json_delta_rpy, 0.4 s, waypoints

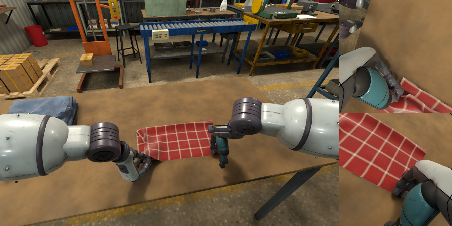R 546 -285 38, -34 5 -94, 93 -15 -34, 64, tips 21 16 153, 30 100 154, 6 100 154. L 602 11 38, 65 -52 -56, 62 -7 78, 0, tips 17 -57 151, 31 -62 155, 3 -63 156. Base. Head -12 41. Camera 219 -17 599, 74 -15 -66, -20 -98 0

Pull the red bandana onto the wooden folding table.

{"right": {"position": {"x": -1.0, "y": 0.1, "z": -2.0}, "thumb": {"thumb_x": 0.0, "thumb_y": -0.2, "thumb_z": 0.0}, "index": {"index_x": 0.0, "index_y": 0.2, "index_z": 0.0}, "middle": {"middle_x": 0.0, "middle_y": 0.1, "middle_z": 0.0}}, "left": {"rotation": {"roll": 0.0, "pitch": 0.0, "yaw": -0.1}, "thumb": {"thumb_x": 8.3, "thumb_y": -29.7, "thumb_z": -14.9}, "index": {"index_x": -2.6, "index_y": 25.4, "index_z": -12.7}, "middle": {"middle_x": 4.8, "middle_y": 14.5, "middle_z": -8.4}}, "base": {"forward": 0.0, "left": 0.1, "turn_left": 0.0}}
